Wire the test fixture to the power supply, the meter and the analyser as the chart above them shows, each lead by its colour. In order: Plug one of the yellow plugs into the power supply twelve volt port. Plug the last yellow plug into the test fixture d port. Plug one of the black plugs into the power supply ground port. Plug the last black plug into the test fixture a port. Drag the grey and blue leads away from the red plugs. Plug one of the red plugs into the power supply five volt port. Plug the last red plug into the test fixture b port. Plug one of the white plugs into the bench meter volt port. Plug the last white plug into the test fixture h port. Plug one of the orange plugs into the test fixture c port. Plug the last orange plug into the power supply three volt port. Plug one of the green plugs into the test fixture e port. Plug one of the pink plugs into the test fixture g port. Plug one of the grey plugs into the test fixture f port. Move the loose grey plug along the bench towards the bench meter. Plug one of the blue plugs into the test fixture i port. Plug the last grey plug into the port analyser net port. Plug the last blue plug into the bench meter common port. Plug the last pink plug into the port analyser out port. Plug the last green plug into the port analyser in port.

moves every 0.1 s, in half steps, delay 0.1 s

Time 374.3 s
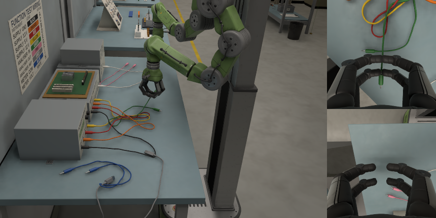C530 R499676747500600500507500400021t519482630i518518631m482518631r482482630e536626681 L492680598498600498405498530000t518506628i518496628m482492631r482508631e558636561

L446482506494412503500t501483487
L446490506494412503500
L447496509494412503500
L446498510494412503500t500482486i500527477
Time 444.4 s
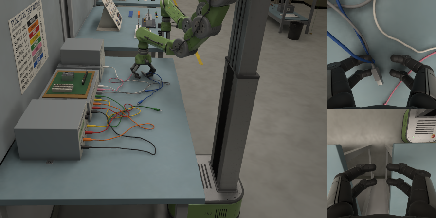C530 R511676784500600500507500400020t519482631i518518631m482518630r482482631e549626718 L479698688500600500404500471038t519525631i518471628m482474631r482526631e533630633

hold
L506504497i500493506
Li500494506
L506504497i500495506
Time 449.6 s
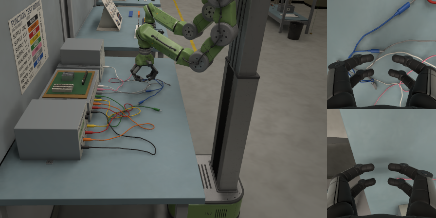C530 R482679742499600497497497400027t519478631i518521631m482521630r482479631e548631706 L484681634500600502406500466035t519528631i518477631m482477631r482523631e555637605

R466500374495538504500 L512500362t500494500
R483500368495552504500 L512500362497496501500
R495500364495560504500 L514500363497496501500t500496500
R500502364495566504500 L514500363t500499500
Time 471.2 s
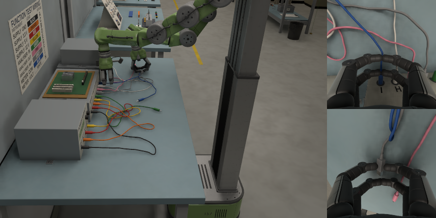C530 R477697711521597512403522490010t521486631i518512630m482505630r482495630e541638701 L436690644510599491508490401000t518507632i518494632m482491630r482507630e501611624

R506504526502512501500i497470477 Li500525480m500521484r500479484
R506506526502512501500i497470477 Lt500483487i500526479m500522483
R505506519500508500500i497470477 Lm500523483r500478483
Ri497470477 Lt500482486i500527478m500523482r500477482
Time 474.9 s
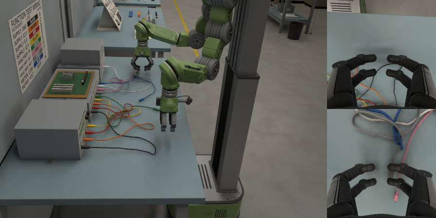C530 R478691701500600500400500496024t519480630i518520630m482520631r482480630e554640700 L517678522499600501507501400020t518518631i518482630m482481630r482518631e555637585

L564486440
L541490461497502498500
L522494482
hold
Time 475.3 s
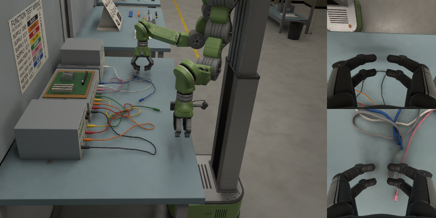C530 R478691701500600500400500496024t519480630i518520630m482520631r482480630e554640700 L527676512499600500506500400020t518518631i518482630m482481630r482518631e556635580

hold
hold
hold
R488498489500508500500t500502500i500498500m500498500r500501500
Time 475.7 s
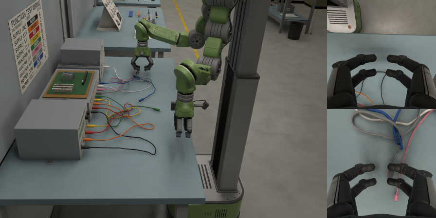C530 R478691701500600500400500496024t519480630i518520630m482520631r482480630e554640700 L527676512500600500506500400020t518518631i518482630m482481630r482518631e556635581

R474498476500516500500i500497499m500497499r500503499
R467500469500518500500t500506498i500490496m500490496r500509496
R468500472500516500500t500502500i500497499m500497499r500503499
R479498484500510500500t500499500i500501501m500502501r500498501
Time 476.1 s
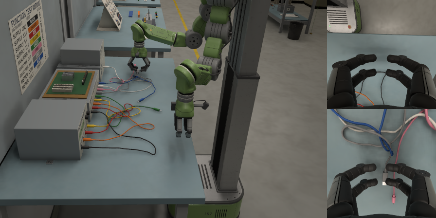C530 R472691696500600500400500506015t519484629i518515629m482514629r482485628e549640700 L527676512500600500506500400020t518518631i518482630m482481630r482518631e556635581

hold
Rt500498501r500497502
R503500502499500502500
hold
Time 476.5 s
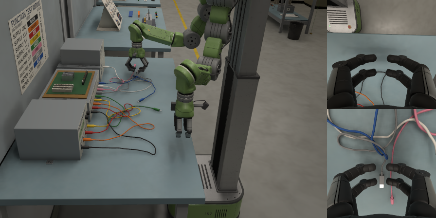C530 R470691695500600500400500509020t519482631i518517630m482518630r482482631e546640699 L527676512500600500506500400020t518518631i518482630m482481630r482518631e556635581

R502500501
R502500501497500501500t500499500i500502500m500502500r500499500
R502510501486502501500
R503522499474502501500
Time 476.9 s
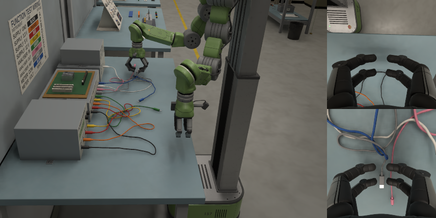C530 R470692695500600496400500509022t519481631i518519630m482519631r482481631e547640700 L527676512500600500506500400020t518518631i518482630m482481630r482518631e556635581

R502532501477502503500
R502536501486502504500
R502524501
hold
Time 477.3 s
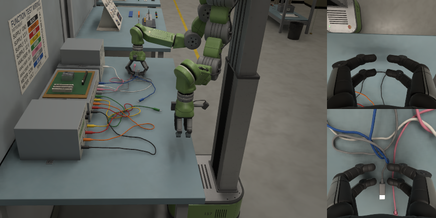C530 R470698694498599485401500511023t519481631i518519630m482519630r482481630e548641700 L527676512500600500506500400020t518518631i518482630m482481630r482518631e556635581

R504506500r500499501
hold
R503504502m500500501
R503496499m500500502
R503488499r500498502
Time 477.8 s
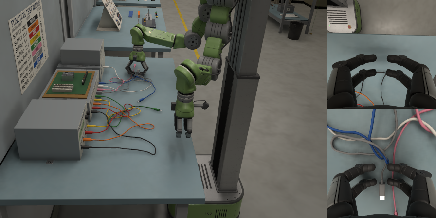C530 R470698694498599485401499511023t519481631i518519630m482519630r482481630e548641700 L527676512500600500506500400020t518518631i518482630m482481630r482518631e556636581

R501490494500502500500r500499501
R501498491500504500500
R501508494m500500499r500500499
R501512498
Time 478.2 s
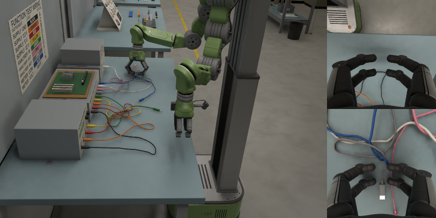C530 R470697692498599485401500512023t519481631i518519630m482519631r482480631e548641700 L527676512500600500506500400020t518518631i518482630m482481630r482518631e556635581

R502512501
hold
hold
R504496500m500502503
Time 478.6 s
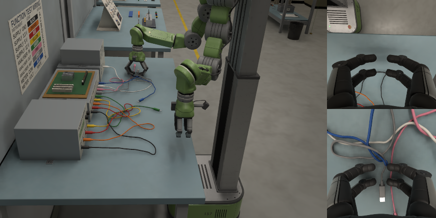C530 R470698692497599486401499513023t519481631i518519630m482518628r482480630e548641700 L527676512500600500506500400020t518518631i518482630m482481630r482518631e556635581

R506486501r500500501
Rm500502503
R501498505m500500501
Rm500499499
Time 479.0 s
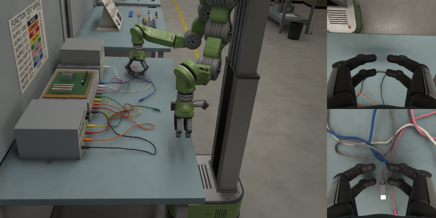C530 R470696692498599485401500512023t519481631i518519630m482521632r482480631e548641700 L527676512500600500506500400020t518518631i518482630m482481630r482518631e556636581

hold
hold
R501500498500498500500
R499502497
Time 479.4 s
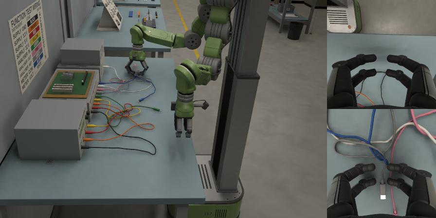C530 R470697693498599485401500512023t519481631i518519630m482519631r482480631e548641700 L527676512500600500506500400020t518518631i518482630m482481630r482518631e556635581

R499508497
R500514500
hold
R504508500
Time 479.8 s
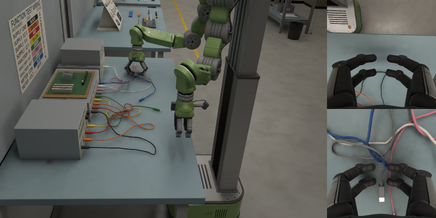C530 R469698692498599486401499512023t519481631i518519630m482518629r482480631e547641700 L527676512500600500506500400020t518518631i518482630m482481630r482518631e556635581

Rm500502503
hold
Rt500503500i500498500m500500502r500503500
Rt500505500i500496500m500497502r500505500
Ri500496500
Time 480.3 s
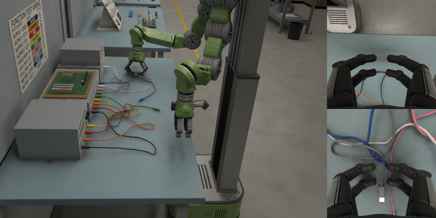C530 R469698692497599486401499512022t519481631i518519630m482518629r482481630e548641700 L527676512500600500506500400020t518518631i518482630m482481630r482518631e556635581

Rt500504500i500496500m500502502r500505500
Rt500503500i500496500r500505500
Rt500503500i500496500r500505500
Rt500503500i500495500r500505500
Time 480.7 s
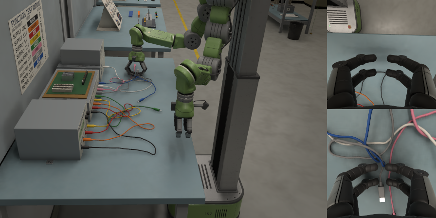C530 R469698692497599486401499512011t519487631i518514630m482518628r482488630e548641700 L527676512500600500506500400020t518518631i518482630m482481630r482518631e556635581

Rt500503500i500495500r500505500
Rt500504500i500495500r500505500
Ri500495500r500505500
Rt500504500i500495500r500505500
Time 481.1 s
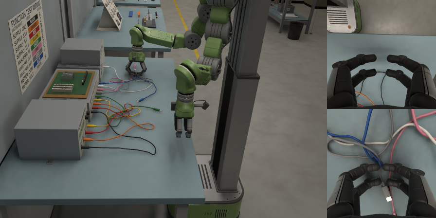C530 R469698692497599486401499512003t519491631i518509631m482518628r482493630e548641700 L527676512500600500506500400020t518518631i518482630m482481630r482518631e556635581

Rt500504499i500494499r500505500
Rt500505499i500493499r500505500
Rt499504497i500492495m500497500r500505497
Rt499512491i500480486m500484493r500516488
